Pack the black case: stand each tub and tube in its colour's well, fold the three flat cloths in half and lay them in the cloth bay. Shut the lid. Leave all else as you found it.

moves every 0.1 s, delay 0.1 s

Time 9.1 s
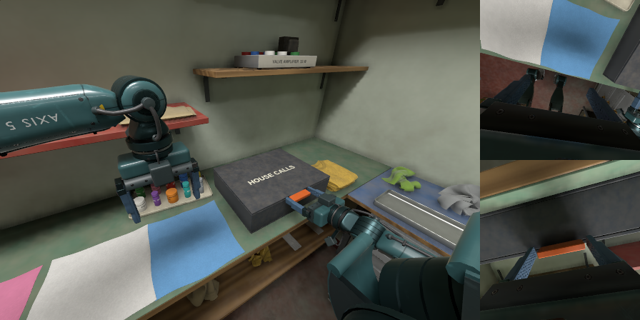C530 R553603368450517585414500449097e615579256 L463568318500600500584500554110e411519264 E467530

hold
R500500500500500500497
hold
R500500500500500500497
hold
R500500500500500500497
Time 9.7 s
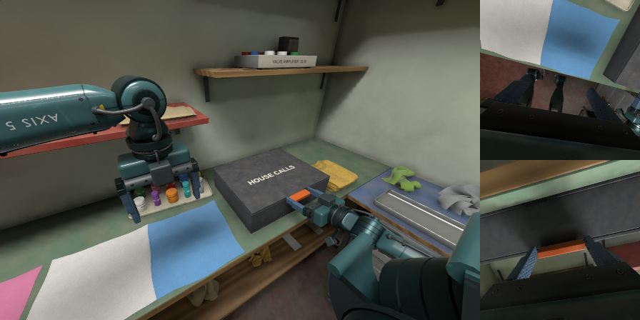C530 R553603368450517585414500449091e615579256 L463568318500600500584500554110e411519264 E467530

hold
R500500500500500500497
hold
R500500500500500500497
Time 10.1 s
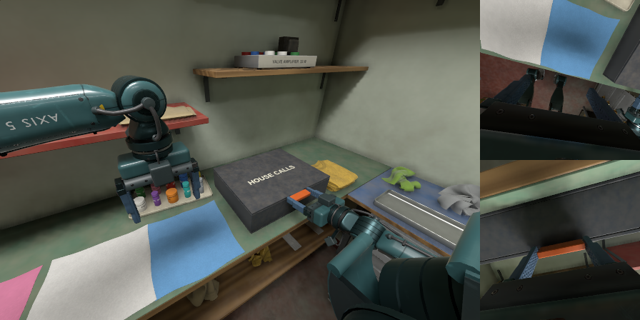C530 R553603368450517585414500449085e615579256 L463568318500600500584500554110e411519264 E467530

hold
R500500500500500500497
hold
R501500500500500500497
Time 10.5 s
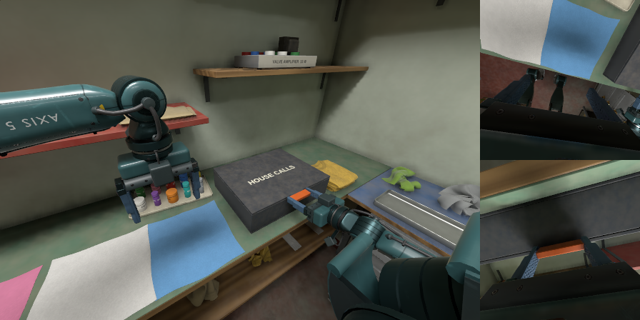C530 R552603368450517585414500449080e615579256 L463568318500600500584500554110e411519264 E467530

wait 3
R501497501
R501493501501500500500
R501486501502500501500
R500480502
